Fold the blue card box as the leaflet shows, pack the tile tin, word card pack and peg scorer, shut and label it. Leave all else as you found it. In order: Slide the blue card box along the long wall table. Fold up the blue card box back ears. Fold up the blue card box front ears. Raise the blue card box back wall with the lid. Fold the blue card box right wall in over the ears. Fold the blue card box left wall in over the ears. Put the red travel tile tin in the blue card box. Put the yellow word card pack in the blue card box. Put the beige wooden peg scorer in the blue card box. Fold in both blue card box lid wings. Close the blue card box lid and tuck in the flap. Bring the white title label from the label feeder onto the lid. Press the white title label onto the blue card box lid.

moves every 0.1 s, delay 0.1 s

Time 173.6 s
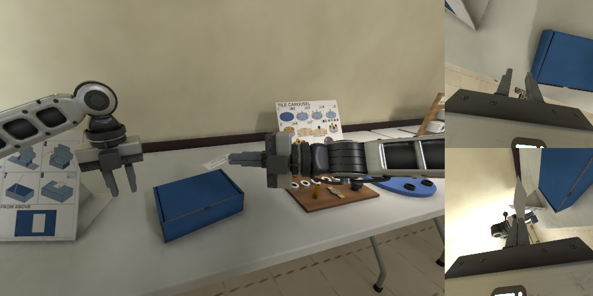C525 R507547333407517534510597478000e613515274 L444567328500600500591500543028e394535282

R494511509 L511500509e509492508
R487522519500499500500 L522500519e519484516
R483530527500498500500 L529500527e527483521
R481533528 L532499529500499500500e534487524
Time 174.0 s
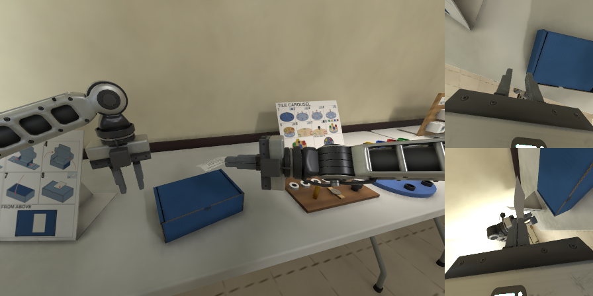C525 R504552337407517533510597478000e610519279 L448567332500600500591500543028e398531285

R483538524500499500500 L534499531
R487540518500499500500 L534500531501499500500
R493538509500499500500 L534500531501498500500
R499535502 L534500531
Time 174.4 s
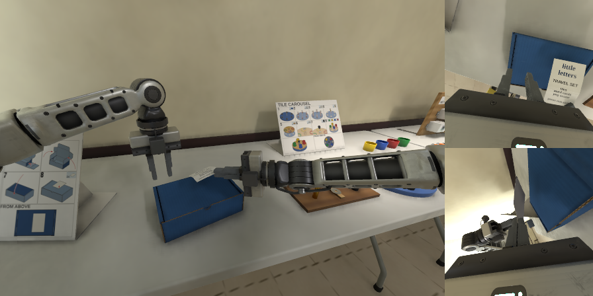C525 R496569348406517530511597479000e600532292 L465566347500600499590500544028e419527298

R501527500 L533500529
R500518500 L530500527501499500500
R500509499 L526500524
L521499519
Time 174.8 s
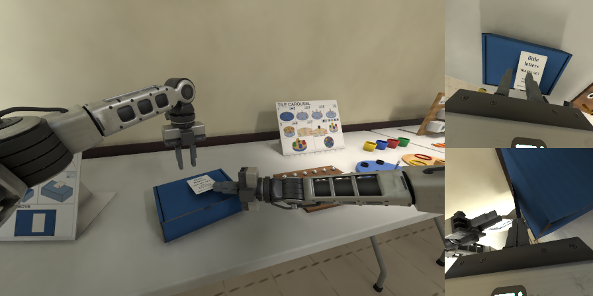C525 R496579348406517530511597479000e599538292 L477566358500600499589500545028e435526302

L511499511
L503500504
hold
hold
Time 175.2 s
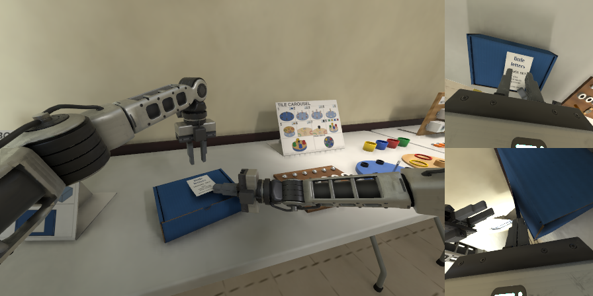C525 R496580348406517530511597478000e599538292 L483566364500600500589500546028e447526303

R501500499 L500517500
R501500498 L499535500
L499541500e490518503
L500535500
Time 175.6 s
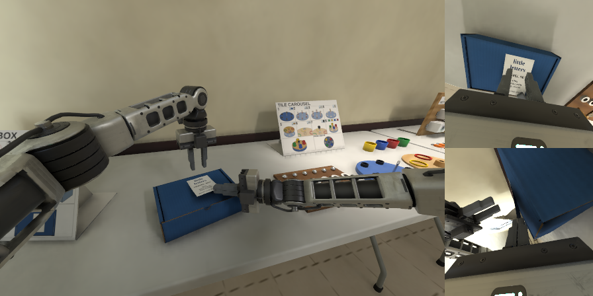C525 R497580348406518531511597478000e600538292 L483576364500600500589500546028e443532304

L500526500
R500500500500499500514 L499518500
R500498500 L500508500
R500497500500500500500 L500505500
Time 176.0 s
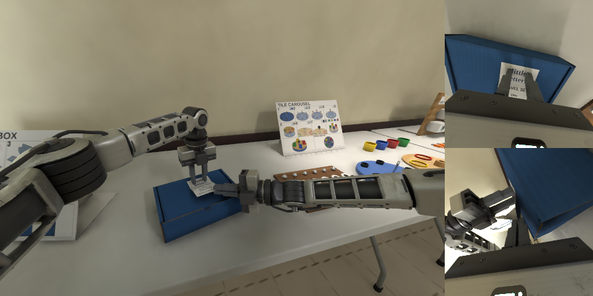C525 R497580348406517530511597478014e600538292 L483585364500600500589500546028e442535304

hold
R502500500
R510499498
R520496494
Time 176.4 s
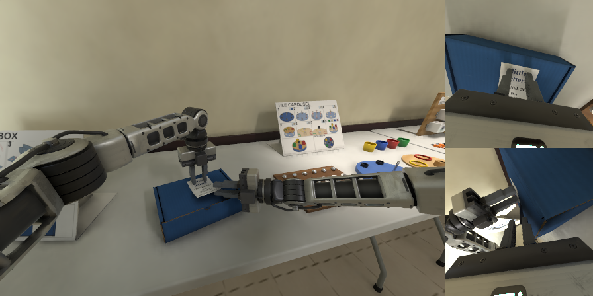C525 R498579347406517530511597479014e601537291 L483585364500600501589500546028e442535304

R530492491
R535490489 L500504500
R531486491 L501499499
R523482493500500500540 L503495495
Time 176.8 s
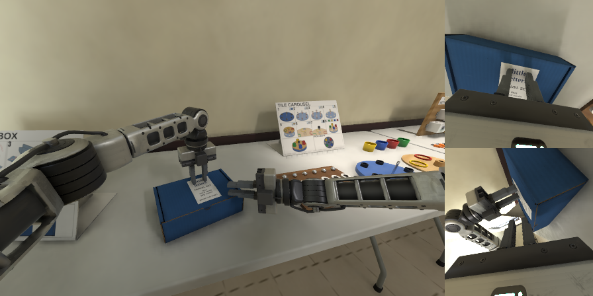C525 R509576344406517530511597479014e608533285 L483585364500600501589500546028e442535304

R521478493500500500540 L509495483
R521477493500500500540 L513498474
R519480494500499500516 L509505481
R516484495 L503509493
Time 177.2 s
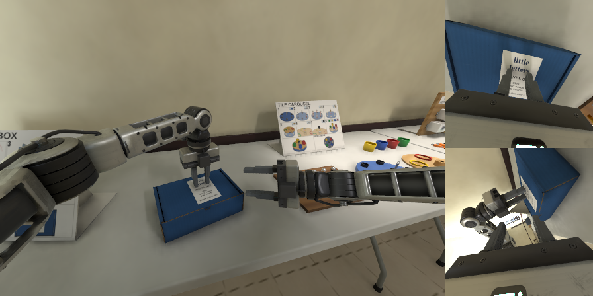C525 R519567340406517531511597479066e615525277 L486584357500600501589500546028e438535304

R509491497500500500500 L501507499
R503497499 L501505499
hold
hold
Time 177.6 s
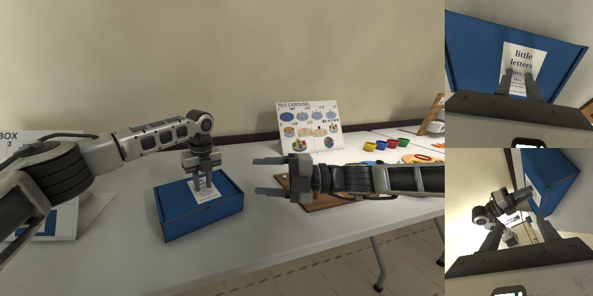C525 R524563339406517530511597479070e617522272 L487586356500600501589500546028e437536304

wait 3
L501504499
L501499498
L503495494
L509495484e495495499
L513499475e493495499
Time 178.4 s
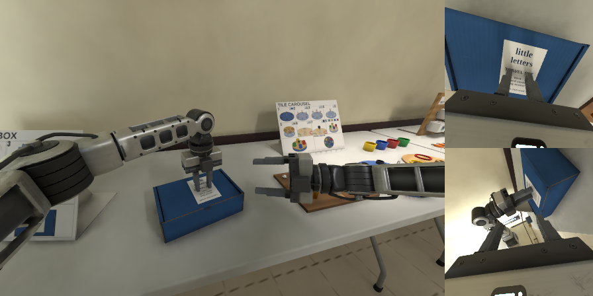C525 R524563339406517530511597479070e617522272 L488584353500600500589500546028e436535303

L509506481
L504509492
L501507499
hold
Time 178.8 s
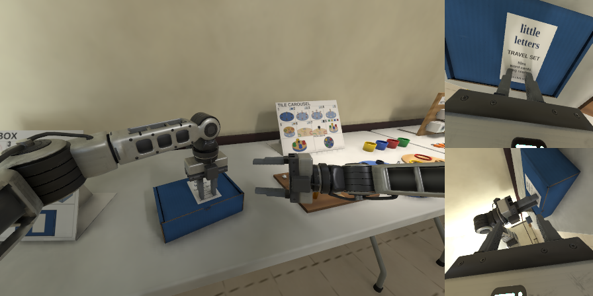C525 R524563339406517530511597479070e617522273 L491586347500600501589500546028e434535303

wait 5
L500503500
L500496500
L499487499499500500540
L496477493500500500540
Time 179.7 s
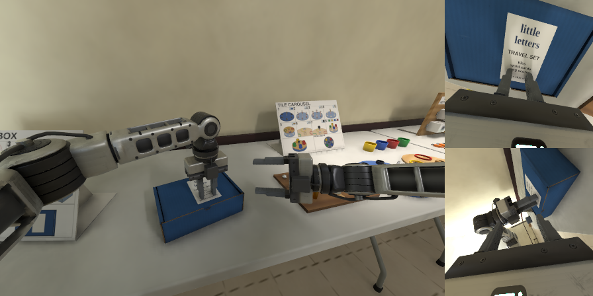C525 R524563339406517530511597479070e617522272 L491583347500600500589500546028e434534303

L491474487500500500540
L488471483500500500513
L488470482
L489473484
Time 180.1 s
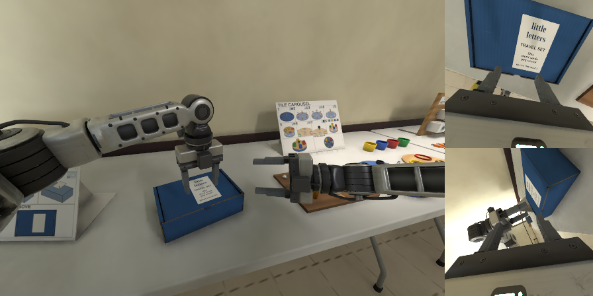C525 R524563339406517530511597479070e617522272 L487573341500600501589500546070e429530302

L491479486
L495488492
hold
L500500500
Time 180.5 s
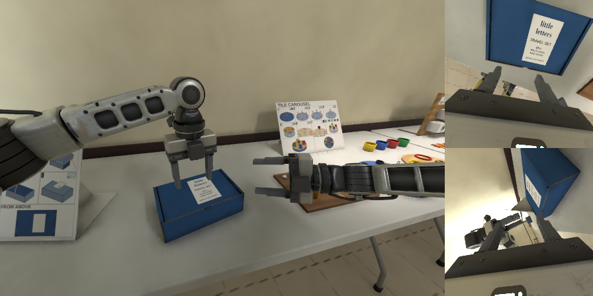C525 R524563339406517530511597479070e617522272 L484565336500600500589500546070e424527300

hold
hold
hold
hold
